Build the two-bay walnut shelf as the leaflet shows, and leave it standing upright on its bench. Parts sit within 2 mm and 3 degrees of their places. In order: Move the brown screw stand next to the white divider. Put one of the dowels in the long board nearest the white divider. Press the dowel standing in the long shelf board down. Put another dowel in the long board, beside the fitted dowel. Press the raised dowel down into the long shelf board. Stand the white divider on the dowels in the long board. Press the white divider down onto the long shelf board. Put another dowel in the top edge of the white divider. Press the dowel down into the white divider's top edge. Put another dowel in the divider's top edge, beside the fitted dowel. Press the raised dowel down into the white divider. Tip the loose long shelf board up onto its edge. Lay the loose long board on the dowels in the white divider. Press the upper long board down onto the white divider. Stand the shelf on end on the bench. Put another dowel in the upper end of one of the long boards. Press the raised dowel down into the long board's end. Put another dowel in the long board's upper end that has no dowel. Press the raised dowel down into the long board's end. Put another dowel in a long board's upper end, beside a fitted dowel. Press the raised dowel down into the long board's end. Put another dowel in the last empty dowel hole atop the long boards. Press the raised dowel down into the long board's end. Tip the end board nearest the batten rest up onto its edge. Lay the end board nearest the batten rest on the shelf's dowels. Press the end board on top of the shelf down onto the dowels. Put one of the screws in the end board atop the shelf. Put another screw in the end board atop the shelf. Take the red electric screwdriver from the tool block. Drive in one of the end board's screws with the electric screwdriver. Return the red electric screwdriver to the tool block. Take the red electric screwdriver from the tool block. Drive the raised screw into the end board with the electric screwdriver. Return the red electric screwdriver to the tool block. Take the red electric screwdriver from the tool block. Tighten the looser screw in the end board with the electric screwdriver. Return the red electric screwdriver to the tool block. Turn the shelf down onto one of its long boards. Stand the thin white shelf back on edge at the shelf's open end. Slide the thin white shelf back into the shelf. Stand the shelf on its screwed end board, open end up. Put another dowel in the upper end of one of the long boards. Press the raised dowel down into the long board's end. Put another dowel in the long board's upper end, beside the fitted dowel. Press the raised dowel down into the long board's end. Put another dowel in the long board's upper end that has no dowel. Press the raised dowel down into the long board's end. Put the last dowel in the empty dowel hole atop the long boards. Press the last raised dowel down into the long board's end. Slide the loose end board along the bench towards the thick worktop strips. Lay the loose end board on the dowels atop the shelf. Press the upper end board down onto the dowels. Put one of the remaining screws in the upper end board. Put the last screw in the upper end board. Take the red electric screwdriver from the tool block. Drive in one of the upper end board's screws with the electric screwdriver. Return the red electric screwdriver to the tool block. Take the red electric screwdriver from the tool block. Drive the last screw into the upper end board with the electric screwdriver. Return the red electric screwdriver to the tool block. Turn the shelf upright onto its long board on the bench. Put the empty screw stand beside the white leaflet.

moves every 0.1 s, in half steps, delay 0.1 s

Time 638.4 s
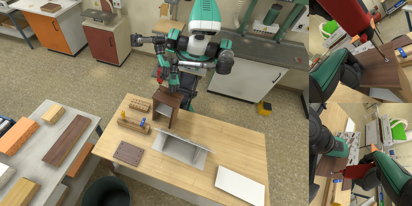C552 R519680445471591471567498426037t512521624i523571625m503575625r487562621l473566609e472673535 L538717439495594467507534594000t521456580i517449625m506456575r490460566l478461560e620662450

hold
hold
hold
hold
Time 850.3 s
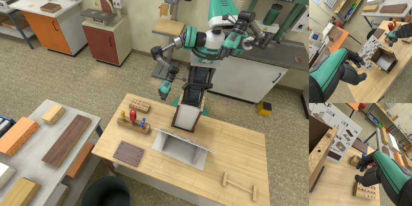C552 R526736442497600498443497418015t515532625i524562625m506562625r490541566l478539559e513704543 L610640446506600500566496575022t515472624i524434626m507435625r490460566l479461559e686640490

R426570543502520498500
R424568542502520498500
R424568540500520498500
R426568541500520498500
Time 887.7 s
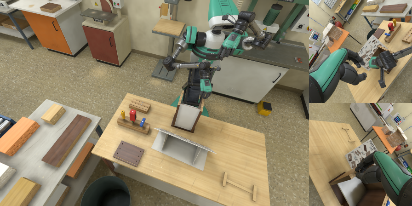C552 R599713429500600496518496402000t515540625i524553625m506551625r490541562l479539556e541705507 L610640446506600500566496575022t515472624i524434626m507435625r490460566l479461559e686641490

Rr500500499l500501499
Rt500501499i499500500m500501500r499500500l500501500
Rt500496500i499505500m500507500r500500502l500500502
Rt500493500i500508500m500510500l501499503
Rt500492500i500508500m500510500r500500502
Rt500495500m500506500r500500502l500500502
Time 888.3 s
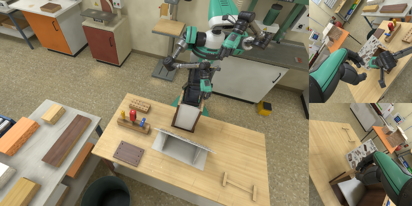C552 R599714429499600496518497402011t515534625i524560625m506560625r490541564l479539558e541705507 L610640446506600500566496575022t515472624i524434626m507435625r490460566l479461559e686641490

Rm500502500l500500501
Rr500499501
hold
Ri500499500
R500496500
R500482500
R498470502
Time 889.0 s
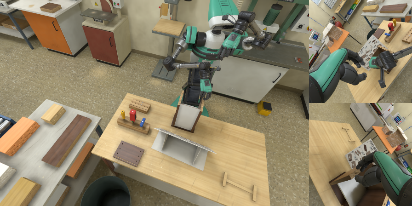C552 R599713429499600496518497402015t515531624i524562626m506562625r490540566l479539559e541705507 L610640446506600500566496575022t515472624i524434626m507435625r490460566l479461559e686641490

R490478511
R483496518
R486514514
R495522505
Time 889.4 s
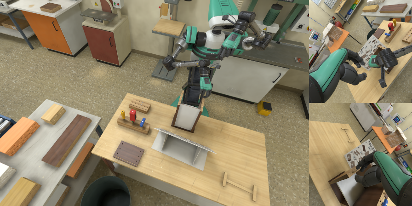C552 R597710431499600496518496402015t515531625i524562626m506562625r490540566l479539559e539705509 L610640446506600500566496575022t515472624i524434626m507435625r490460566l479461559e686641490

R498528500
R498534500
R498538500e493510509
R498542500e493510509
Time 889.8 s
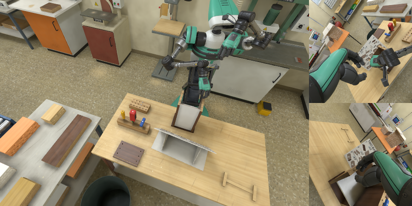C552 R597712431500600494518494402015t515531625i524561625m506562625r490540566l479539559e538706510 L610640446506600500566496575022t515472624i524434626m507435625r490460566l479461559e686641490

R498544500
R498546500i500502501
hold
hold
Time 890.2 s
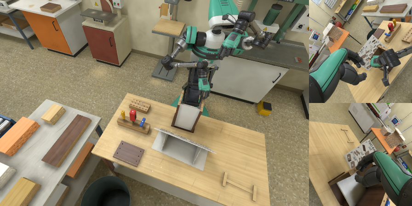C552 R597714431501600493518493402015t515531625i523560624m506562625r490540566l479539559e537706510 L610640447506600499566496575022t515472624i524434626m507435625r490460566l479461559e686641490

R496540501i500503502
Ri500504502
hold
R496542499i501504503
R496546497i501505503
R498546498
R500548500
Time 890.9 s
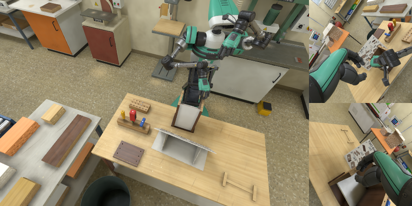C552 R598714431501600492518492402014t515531625i523559624m506562625r490540566l479539559e537707510 L610640447506600499566496575022t515472624i524434626m507435625r490460566l479461559e686641490

R500548502i502508503
hold
R498548502i502509503
R498548500i502509503
Ri502510503
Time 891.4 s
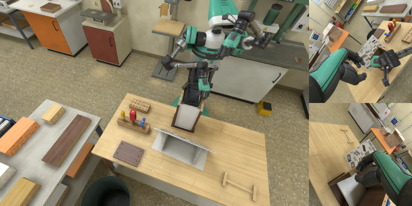C552 R597715431501600492518492402014t515531625i523559625m506562625r490540566l479539559e537707511 L610640447506600499566496575022t515472624i524434626m507435625r490460566l479461559e686641490

R500548500
Ri503511503
R500548498
Ri503511504
Ri503512504
hold
R500550498i503514504
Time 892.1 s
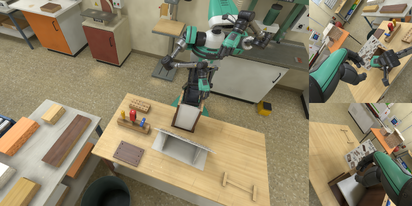C552 R597715431501600492518492402014t515531625i524559625m506562625r490540566l479539559e537707510 L610639447506600499566496575022t515472624i524434626m507435625r490460566l479461559e686641490

R501550496
Ri503515504
R502552498
R502552500i503517503
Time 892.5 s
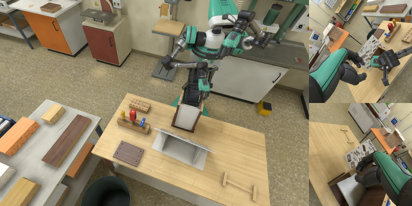C552 R598715431501600492518492402014t515531625i523559625m506562625r490540566l479539559e537707510 L610639447506600499566497575022t515472624i524434626m507435625r490460566l479461559e686641490

R502552502
R500552500i503517503
R499552496i503517504
hold
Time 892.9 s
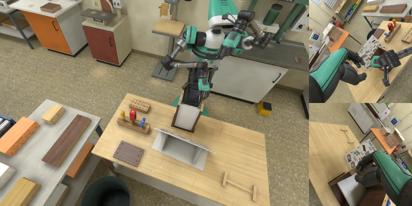C552 R597715431501600492518492402015t515531625i523561625m506562625r490540566l479539559e537707511 L610639447506600499566497575022t515472624i524434626m507435625r490460566l479461559e686641490

R501552496
hold
hold
R500528498i503517503
R498500500
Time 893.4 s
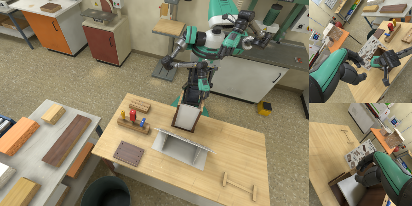C552 R597715431501600493518493402016t515531625i524563626m506562625r490540566l479539559e537707510 L610639447506600499566497575022t515472624i524434626m507435625r490460566l479461559e686641490

R498466498i503516503
R498430498i501501500
R499424504i498488498
R499440506i497486497
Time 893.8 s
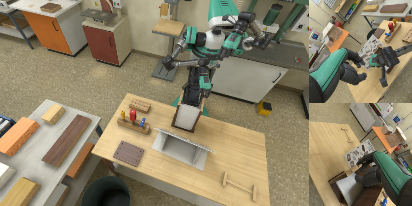C552 R597704431500600496518496402021t515531624i526572628m506562625r490540566l479539559e539701507 L610640445506600500566496575022t515472624i524434626m507435625r490460566l479461559e686641490

R501466504i498490498
hold
hold
hold
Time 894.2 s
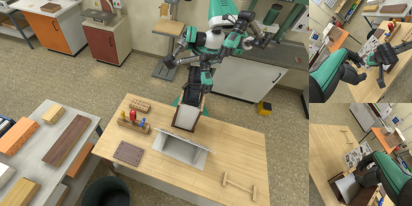C552 R597700432500600496518496402016t515531625i524562626m506562625r490540566l479539559e540699505 L610640446506600500566496575022t515472624i524434626m507435625r490460566l479461559e686641490

hold
hold
hold
R500500502
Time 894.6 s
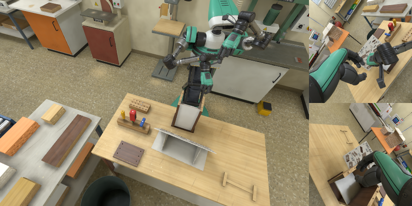C552 R597700432500600496518497402016t515531625i524562626m506562625r490540566l479539559e540699505 L610640446506600500566496575022t515472624i524434626m507435625r490460566l479461559e686641490

hold
hold
hold
hold
B501499498
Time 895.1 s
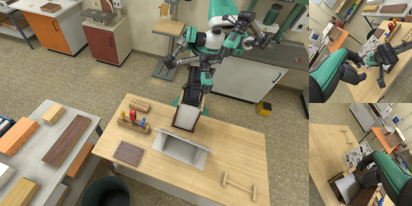C552 R597700432500600496518497402016t515531625i524562626m506562625r490540566l479539559e540699506 L610640446506600500566496575022t515472624i524434626m507435625r490460566l479461559e686641490

B504495491
B507488481
B511481471
B515475462
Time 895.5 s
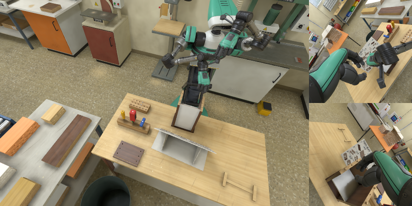C552 R587700432499600496513497401016t515531625i524562626m506562625r490540566l479539559e532699508 L600640446505600499569497572022t515472624i524434626m507435625r490460566l479461559e677641485

B518470453
B521464444
B523459437
B525455431
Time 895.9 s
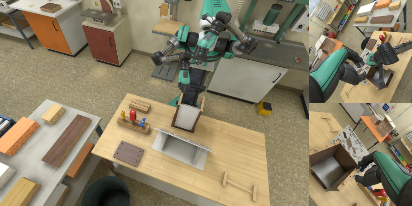C552 R550700435498600497497497400016t515531625i524562626m506562625r490540566l479539559e509699519 L565640446506600499580496560022t515472624i524434626m507435625r490460566l479461559e648641473

B527452425
B529449421
B529447419
B529446418
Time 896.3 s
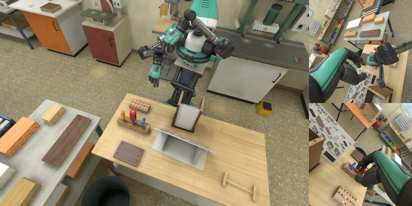C552 R499700449498600497475497403016t515531625i524562626m506562625r490540566l479539559e480699541 L517640457505600497592496540022t515472624i524434626m507435625r490460566l479461559e605641465

B529446417
B529447418
B528448421
B527451425
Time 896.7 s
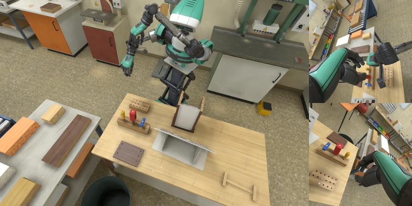C552 R452700478498600498452497412016t515531625i524562626m506562625r490540566l479539559e455699571 L471640481505600496598496517022t515472624i524434626m507435625r490460566l479461559e558641467

B526455430
B524459436
B521463443
B518469451
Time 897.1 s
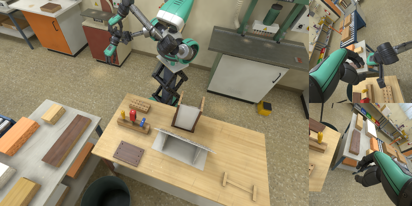C552 R419700507497600498436497423016t515531625i524562626m506562625r490540566l479539559e440699598 L438640507504600495600496498022t515472624i524434626m507435625r490460566l479461559e522641477

B515475460
B512481470
B508487480
B504493490
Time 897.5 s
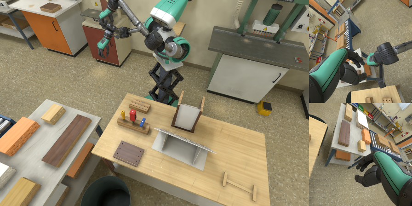C552 R406700525497600498429497429016t515531625i524562626m506562625r490540566l479539559e435699613 L425640522504600494599496489022t515472624i524434626m507435625r490460566l479461559e505641484

hold
hold
hold
hold
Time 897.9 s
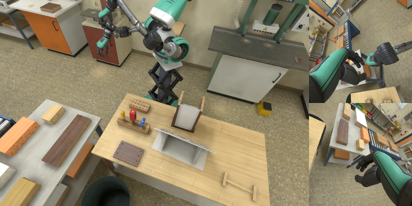C552 R406700525497600498429497430016t515531625i524562626m506562625r490540566l479539559e435699614 L425640522503600495599496488022t515472624i524434626m507435625r490460566l479461559e504641484

hold
hold
hold
hold
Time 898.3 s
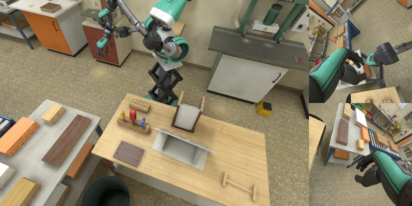C552 R406700525497600498429497430016t515531625i524562626m506562625r490540566l479539559e435699614 L424640523503600495599496488022t515472624i524434626m507435625r490460566l479461559e504641484

hold
R500504500 L500504500
R500514500e501522494 L498514500e498514498
R498528500e499540490 L498528500e496528497
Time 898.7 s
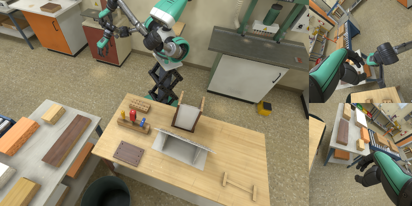C552 R406701525497600498429496430016t515531625i524562626m506562625r490540566l479539559e435701613 L425641523503600495599496488022t515472624i524434626m507435625r490460566l479461559e504642484

R498540500e498554488 L498540498e494542497
R498546498e495558489 L498546498e495546493
R500556498e497564492 L498554498e493552489
R500552500e497562492 L500552500500500498500e491550489
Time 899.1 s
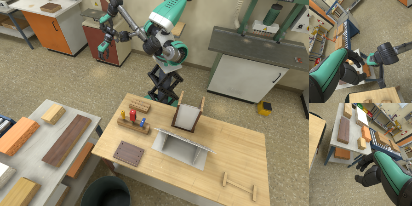C552 R406712525497600498429497430016t515531625i524562626m506562625r490540566l479539559e434713612 L424652522503600495599496488022t515472624i524434626m507435625r490460566l479461559e503652482

R500542500500500498500e495552491 L500542500e493544493
R500538500e493546493 L500538500e493540493
R502540500e493548495 L500542500e493544491
R500540500e493550493 L500540500e493542491
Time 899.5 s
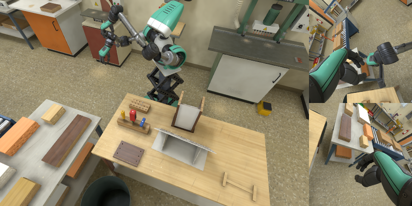C552 R406721525498600498429497430016t515531625i524562626m506562625r490540566l479539559e433724610 L424661522504600495599495488022t515472624i524434626m507435625r490460566l479461559e501661480

R500536500e491548491 L500536500e493540493
R500538500e491548493 L500538500e491542493
R500540500e491550493 L500542500e491544491
R500542500e491552493 L500540500e491544491
